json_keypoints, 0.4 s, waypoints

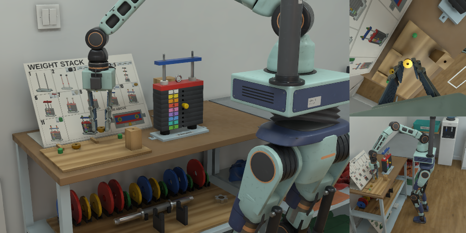R 461 400 73, 1 0 -100, -63 -77 -1, 29. Base. Camera -852 1012 502, 79 -55 -27, -57 -82 0
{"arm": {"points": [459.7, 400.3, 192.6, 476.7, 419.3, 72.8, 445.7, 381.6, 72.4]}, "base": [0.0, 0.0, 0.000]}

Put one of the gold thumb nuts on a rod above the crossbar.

{"arm": {"points": [467.0, 311.8, 327.4, 470.7, 321.7, 207.4, 466.5, 301.7, 207.4]}}
